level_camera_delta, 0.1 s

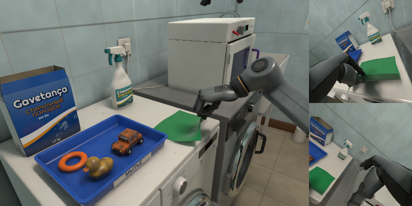R 219 -21 724, 0 100 0, -77 0 63, 96, tips 17 -13 122, 29 106 123, 6 107 125, -18 107 121. L 148 322 579, -24 95 18, 96 26 -10, 0, tips 16 -38 125, 24 -54 126, 6 -44 75, -13 -40 67. Camera 396, -2 43 90, 100 4 0

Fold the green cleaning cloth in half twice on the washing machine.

R500500500 L488480509489500484500t501493498i499508497m500500500r500500500
